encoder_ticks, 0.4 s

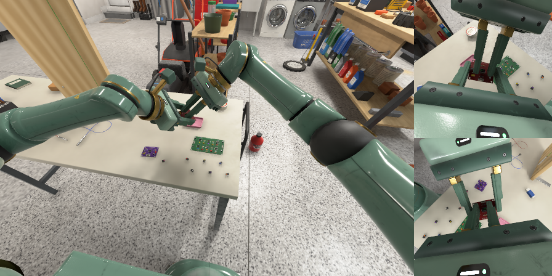R joints 89 -3 -61 56 -108 99 -117, 540 143 149, -31 67 -68, 70 64 31, 17. L joints 76 56 -63 131 71 -76 -140, 540 148 140, 64 -39 -66, -70 -64 -31, 54. Torso joints 220. Camera 195 14 449, 64 12 -76, 19 -98 0
3056,2012,1355,2680,816,3170,721,17,2915,2686,1331,3540,2853,1180,459,54,220

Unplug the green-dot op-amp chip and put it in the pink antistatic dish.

3052,2010,1354,2679,815,3165,721,17,2915,2686,1331,3540,2852,1180,459,44,220
